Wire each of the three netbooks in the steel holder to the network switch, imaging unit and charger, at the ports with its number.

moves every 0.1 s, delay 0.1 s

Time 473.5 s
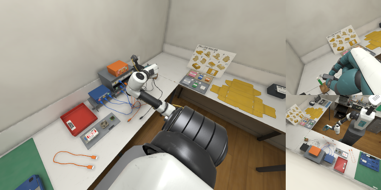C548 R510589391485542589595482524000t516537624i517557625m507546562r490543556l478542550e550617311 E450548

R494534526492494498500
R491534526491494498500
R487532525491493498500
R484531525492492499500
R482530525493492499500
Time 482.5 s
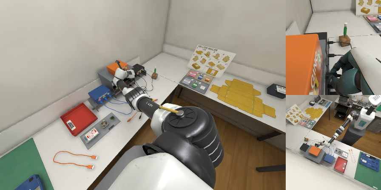C548 R465641440470579554587499550000t514545621i515565626m507546562r490543556l478542551e490595329 E450548

R492498501500490501500
R491496500
R491496501501498501500t510526485i513449467
R491497502
hold
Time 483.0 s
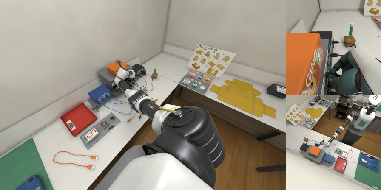C548 R465641439465579551582499558000t515546621i515565626m507546562r490543556l478542551e494600327 E450548

Rt506533478i511452472
hold
hold
Rt508529481i511449471
R495497501500496500500t508523486i510453476
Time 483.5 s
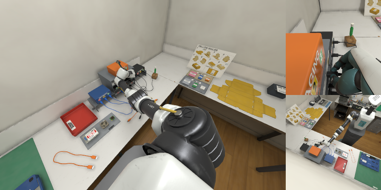C548 R465641440465579551582499558000t512549619i514568626m507546562r490543556l478542551e494599327 E450548

R499497502498491498500t508519490i509456480
R502496503496487497500t507518491i508458482
R504496504495486496500t507517491i508461483
R504496502496489497500i507464484
R504497499i506468486
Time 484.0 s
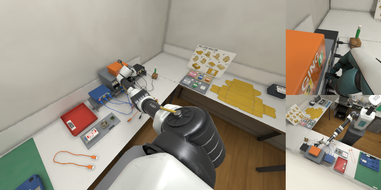C548 R467641440462583540571499570000t515542622i515562626m507545562r490543556l478542551e498600328 E450548

R503497497500498499500t504522490i505471488
Ri505472488
Rt502515494i503478492l500500499
Rt501509497i501487496r500500499
Rt501510496
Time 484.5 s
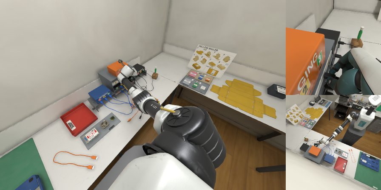C548 R468641440461584538569499572000t516541623i516561626m507545562r490543556l478542551e501601328 E450548

Rt502512496
Rt501509497i501490497
R501497498t500503499i500497499
R500498499t500499500i500501500
Rt500497500i500503500
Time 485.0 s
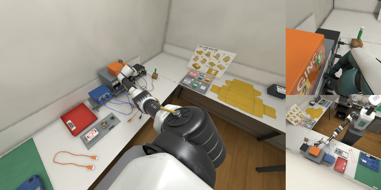C548 R468641440461584538569499572000t516539623i516562626m507545562r490543555l478542550e501601328 E450548

R500497499t500494500i500505500r500500501l500500501
R502494497t499489500i499506499m500501503r500500503l500499503
R504490495i499503500m500499506r500499503l501497504
R506484492t499494501i499500500m500499506r500498506l500499504
R508480490500499500500m500498507r500499503l500499503
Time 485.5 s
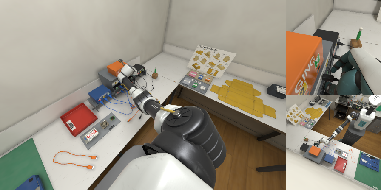C548 R469638439461584538569499572014t515528624i515569626m507545567r490543559l478540553e502602328 E450548

R509479487499496500500r500497504l500500502
R509483484499493499500m499499504r500498504l501500502
R510487481498489499500m499500502
R510491477497486498500m500500502l500500502
R511491475496485498500r500501501l500500502
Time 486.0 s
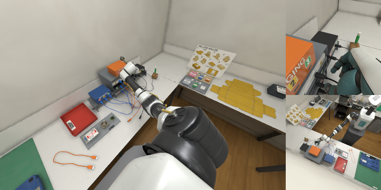C548 R474631432458585532560500580014t515527624i515568626m506543573r490539565l479540557e513608325 E450548

R510491473496485498500
R510491473497484498500
R509491473497485498500l500500501
R506492476497487498500
R502493480497490498500
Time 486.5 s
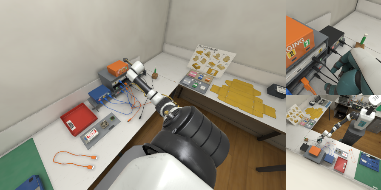C548 R478628418455588516538503593013t515527624i515567626m507543574r490540566l478540559e532611324 E450548

R500496488
R500497496499498499500
hold
hold
hold
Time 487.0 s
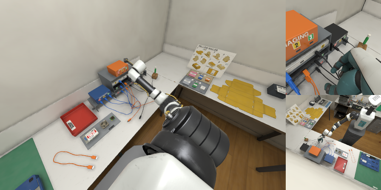C548 R479627414456589510531504595013t515527624i515567626m507543574r490540566l478540559e538610324 E450548

hold
B500498501
B500493503
B500484507
B500476511
B500468514
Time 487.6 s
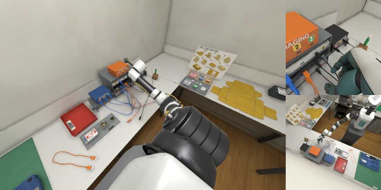C548 R479626415456589510531504595013t515527624i515567626m507543574r490540566l478540559e539610324 E450548

B500462516
B500457519
B500454521
B500452522
B500451521
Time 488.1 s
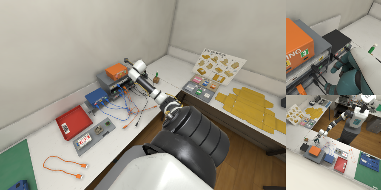C548 R479627415456589510531504595013t515527624i515567626m507543574r490540566l478540559e537610322 E450548

B500452521
B501454520
B501457519
B500462517
B500468515
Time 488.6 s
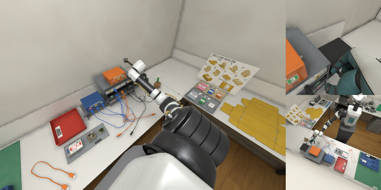C548 R478627414456589510531504595013t515527624i515567626m507543574r490540566l478540559e537610321 E450548

B500475511
B500483508
B499491504
hold
hold
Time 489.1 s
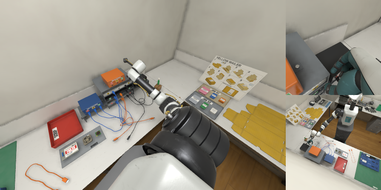C549 R478627413456589510531504595013t515527624i515567626m507543574r490540566l478540559e537610322 E450548

hold
hold
hold
hold
hold
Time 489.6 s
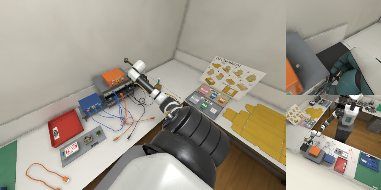C548 R479627414456589510531504595013t515527624i515567626m507543574r490540566l478540559e538610324 E450548

hold
hold
R499499494500497500500
R498499490500493500500
R498492482501487500500
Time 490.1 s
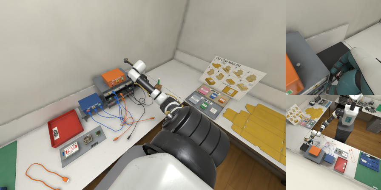C548 R478627413456589509528504596013t515527624i515567626m507543574r490540566l478540559e539610324 E450548

R496484474502483501500
R493488466501481501500
R490498461499481501500
R488511459498481501500
R488521459497481501500
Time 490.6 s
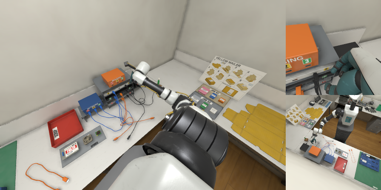C548 R475624398454589496499504600013t515527624i515568626m507543574r490540566l478540559e554605323 E450548

R490529460496482501500
R493533460496483502500
R496536460497484503500
R498536460498484503500
R500535459498484504500
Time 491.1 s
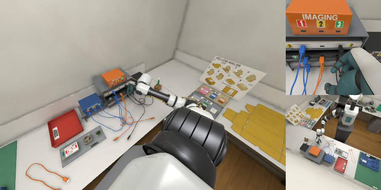C548 R471641377455587478469508595013t515527624i515568626m507543574r490540566l478540559e565605316 E450548

R502532457499483504500
R504528454499482505500
R505523453499482505500
R506517452499482504500
R507514450498482504500
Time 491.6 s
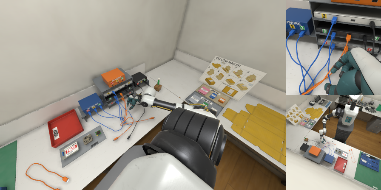C548 R473656354458583463441506581013t515527624i515568626m507543574r490540566l478540559e573605307 E450548

R509514450498482504500
R510516450498483504500
R511519451498485504500
R511522454498487504500
R509522463499490503500
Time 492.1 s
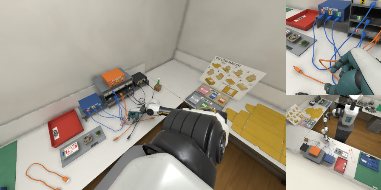C548 R479665328465579450420503560013t515527624i515568626m507543574r490540566l478540559e581602301 E450548

R507520474500494502500
R503517485500497502500
R501513491500498501500
R499507496
hold
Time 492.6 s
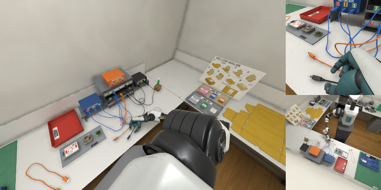C548 R482674318466577447415500553013t515527624i515568626m507543574r490540566l478540559e581607291 E450548

hold
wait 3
R497499501
hold
hold
hold
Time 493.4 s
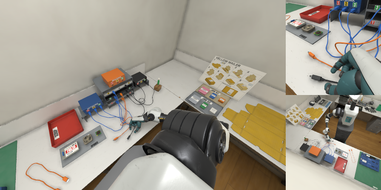C548 R481674318466578447415500553013t515527624i515568626m507543574r490540566l478540559e581608291 E450548

R493505493500501500500
R488510486
R485513482500501500500
R486513483500501499500
R488513486
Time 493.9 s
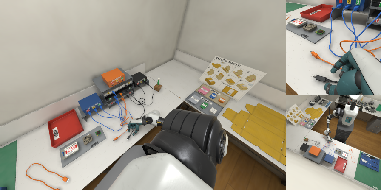C548 R478678314466577447416500554013t515527624i515568626m507543574r490540566l478540559e576615282 E450548

R492512490
R495509494
R497506497
R498503499
hold
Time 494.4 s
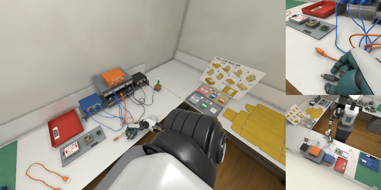C548 R475683310466578447416500555013t515527624i515567626m507543574r490540566l478540559e570621274 E450548

R499501499500500500500
Ri500500499
hold
Rt499505500i500494500
Rt499505500i500497500
Rt499505500i500496500
Rt499505500i501494500
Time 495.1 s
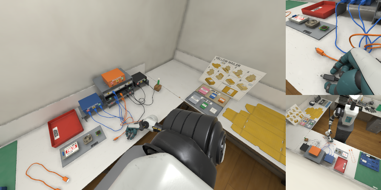C548 R474683310465577447416500555009t516530625i515564626m507543574r490540566l478540559e570621274 E450548

Rt499505500i501495500
Rt499506500i501495500
Rt499503499i500499499
Rt499507498i501494498m500500499
Rt499512496i502488496m500500497r500500497l501500498
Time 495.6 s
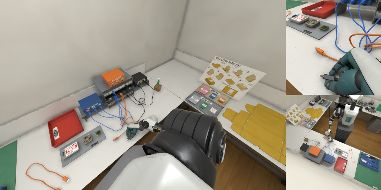C548 R474683310465577447416500555003t517533625i516560626m507543574r490540566l478540559e570621274 E450548

Rt499515495i502485495
Rm500500497r500500497l501500497
R499497500m500500497r500500497
R499495500m500500497l500500498
R499495500t500512496i502489496m500500497r500500497l500500498
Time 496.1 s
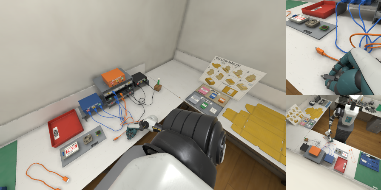C548 R475683310465577447416500555000t517535624i516558625m507544570r490540562l479540556e570621274 E450548

Rt499507498i501493498m500500497l500500498
Rt499505498i501494498m500500497r500501497l500501498
Rm500500497l500501498
Rm500501498
R499495501500502499500t500509497i501491497r499501499l500501499
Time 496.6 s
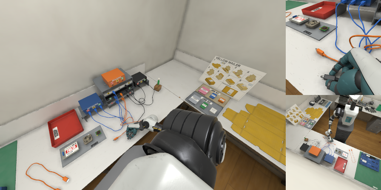C548 R475682310465577447416500555001t516535624i516558625m507544566r491541558l479541553e570620274 E450548

R500489503500505499500t501510497i502490497m500501499l500501499
R503482506500510498500m500500499r499501499l500501499
R505475510500514497500r500501499
R506471513500516496500m500500499l500500499
R506470515501517496500t501512497i502488496r500501499
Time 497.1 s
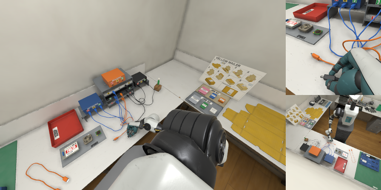C548 R476676312461578452424502565001t516535624i516558625m507545564r490542557l478542552e575617273 E450548

R506471516501517496500t501514495i502486494
R507473517501517496500t501516494i502483493
R508476519501517496500t501518493i502481492
R509479520501517496500t502520492i504479491
R510481521502517496500t502521492
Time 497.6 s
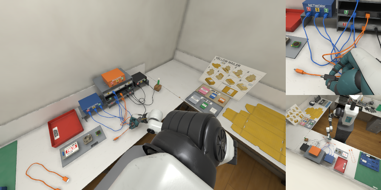C548 R480662322454582466447506584000t516536624i516558625m507545563r490543556l478542551e582611274 E450548

R511483522503517496500
R511485523504517496500
R512487524504517496500
R512488525504517497500
R512489526505517497500
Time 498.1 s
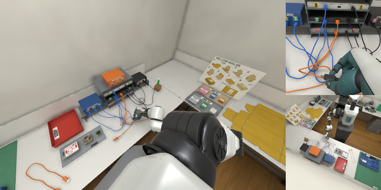C548 R486654334452586484474504596000t516536624i516558625m507545563r490543556l478542551e587605280 E450548

R513491527505517498500
R513492528505517498500
R514493530505517499500t501517494i503481492
R514493531505517499500t502519493i504479491
R516495532505517500500t501517494i503481492
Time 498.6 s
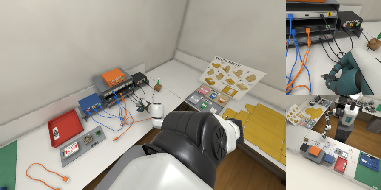C548 R494650349454588505503496600000t516536624i516558625m507545563r490543556l478542551e589599290 E450548

R516496534505517500500t501515495i503484494
R517498537505517500500t500508498i502490497m500500499
R517499540504517501500t500510497i502489496
R517500543504517502500t500509497i502490496
R517502544504516503500
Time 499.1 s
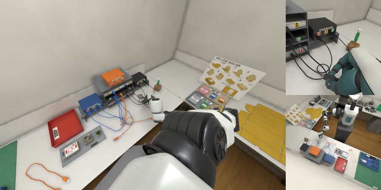C548 R504648368458587525533488594001t517535624i516558625m507545562r490543556l478542551e587594299 E450548

R515505545503516504500t501512496i502488495
R512507546502515505500t501514496i502485495
R508508546501514506500t501516495i503483494
R505509547501513506500t501518494i503481493
R500511547501513506500t501520492i503479490
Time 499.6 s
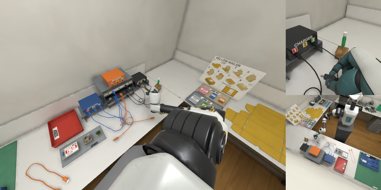C548 R512652395460582541559489580000t517536624i517558626m507545562r490543556l478542551e575606304 E450548

R494512547501513507500i504478490
R488512546501513506500
R483511545500514506500t505520492i497478490
R480510538500512505500i504480491
R481509528500509504500
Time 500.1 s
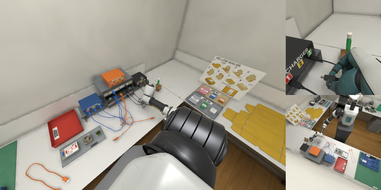C548 R509658417461577550576496565000t515536624i516557625m507545562r490543556l478542551e552618308 E450548

R485507519500507503500
R489504512500505502500
R493501506500503501500t500518494i503482493
R497499502t500511497i502489496
Rt499509498i501491497
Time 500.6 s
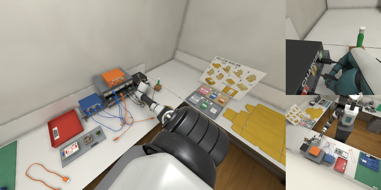C548 R503661427463576554583500556000t518536624i516557625m507545562r490543556l478542551e534619314 E450548

Rt499509497
hold
hold
hold
R501498498
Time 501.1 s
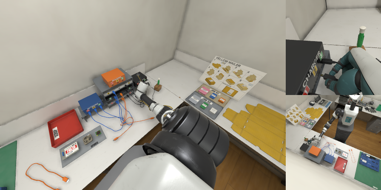C548 R502661427463576554583500556001t517535624i516557625m507545562r490543556l478542551e533619314 E450548

hold
R501497498
hold
hold
R499498500499498499500
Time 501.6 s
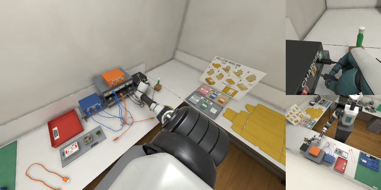C548 R503661427463576554583500556001t517535624i516557625m507545562r490543556l478542551e534619314 E450548

R499498501498495498500
R499498502497494497500
R499498502497494497500
R497497503
R496498503
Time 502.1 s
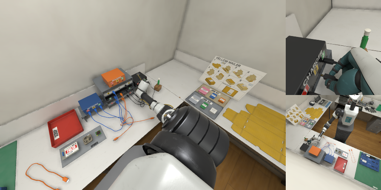C548 R502661428462579548578500562001t517535624i516557625m507545562r490543556l478542551e534618315 E450548

R496498503
R497498502
R498498502
R498498501500501500500
hold
